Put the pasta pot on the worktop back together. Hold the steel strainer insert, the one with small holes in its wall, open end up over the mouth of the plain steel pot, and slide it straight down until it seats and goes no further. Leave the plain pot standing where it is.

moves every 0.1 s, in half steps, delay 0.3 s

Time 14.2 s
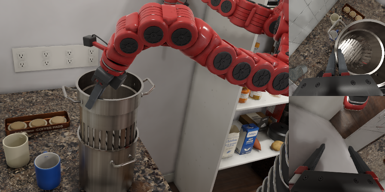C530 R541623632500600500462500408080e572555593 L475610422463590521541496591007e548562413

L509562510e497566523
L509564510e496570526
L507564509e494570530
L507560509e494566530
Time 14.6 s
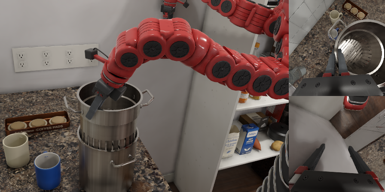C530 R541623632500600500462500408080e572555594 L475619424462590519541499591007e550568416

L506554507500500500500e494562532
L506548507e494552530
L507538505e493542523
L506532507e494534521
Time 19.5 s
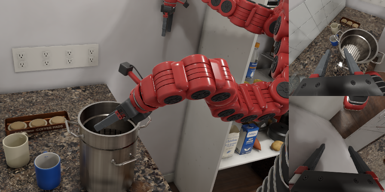C530 R541623632500600500462500408080e572555594 L485617414441573535550498587046e559591415

hold
hold
hold
hold
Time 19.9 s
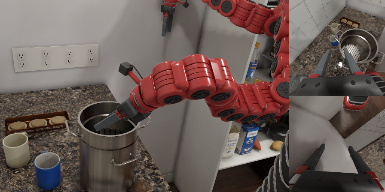C530 R541623632500600500462500408080e572555594 L485617414441573535550498587046e559591416

done
